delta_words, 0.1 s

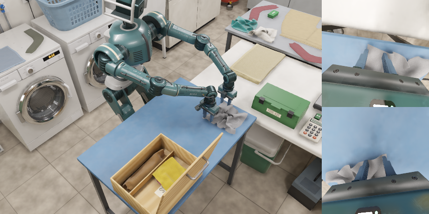R 238 1267 1133, 1 100 0, -68 1 73, 40. L 361 1268 1257, 0 100 -1, 69 0 -73, 40. Base. Camera 2084, -3 72 70, 100 4 0

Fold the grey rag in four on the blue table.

R right 0 tipaway 0 L down 2 tipaway 0 B500500500
